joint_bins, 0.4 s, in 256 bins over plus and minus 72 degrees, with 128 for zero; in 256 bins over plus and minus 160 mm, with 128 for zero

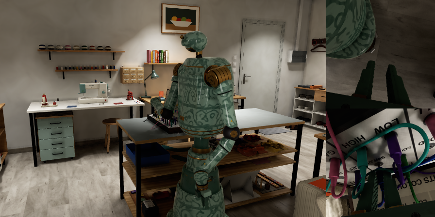R joints 24 -5 91 107 -15 -131 136, 3 -501 877, -64 15 -75, -23 -97 0, 11. L joints -13 11 -16 60 27 -61 27, 105 260 554, -19 0 -98, -1 100 0, 20. Torso joints 417. Base. Camera 820 1432 1404, -35 -92 -20, -94 35 1

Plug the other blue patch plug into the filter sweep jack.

127 128 128 125 128 131 129 1 128 128 128 128 128 128 128 46 128 128 128 128
